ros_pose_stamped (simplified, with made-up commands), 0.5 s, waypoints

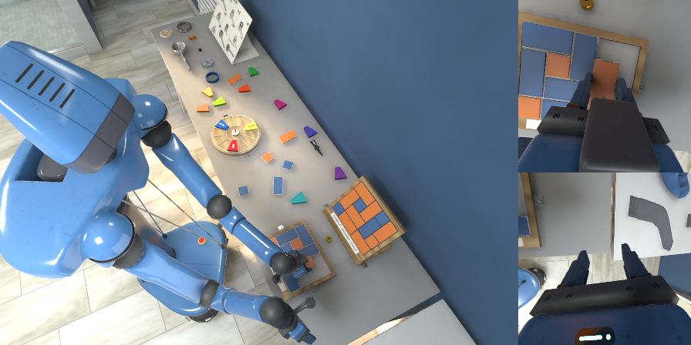R 635 -389 1008, 47 -15 -87, 57 -70 43, 59. L 653 -134 882, 44 24 -87, 47 -88 0, 46. Base. Camera 514 -481 2178, -4 51 -86, 100 5 -2
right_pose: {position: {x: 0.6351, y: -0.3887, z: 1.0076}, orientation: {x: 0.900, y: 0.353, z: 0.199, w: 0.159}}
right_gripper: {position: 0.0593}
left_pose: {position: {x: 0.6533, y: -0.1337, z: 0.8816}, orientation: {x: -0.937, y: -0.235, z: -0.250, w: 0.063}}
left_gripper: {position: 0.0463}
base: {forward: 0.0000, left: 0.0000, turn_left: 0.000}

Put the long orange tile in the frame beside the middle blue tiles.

right_pose: {position: {x: 0.6346, y: -0.3884, z: 1.0084}, orientation: {x: 0.900, y: 0.354, z: 0.199, w: 0.160}}
left_pose: {position: {x: 0.6549, y: -0.1339, z: 0.8736}, orientation: {x: -0.938, y: -0.234, z: -0.250, w: 0.060}}
left_gripper: {position: 0.0353}
base: {forward: 0.0000, left: -0.0002, turn_left: 0.000}
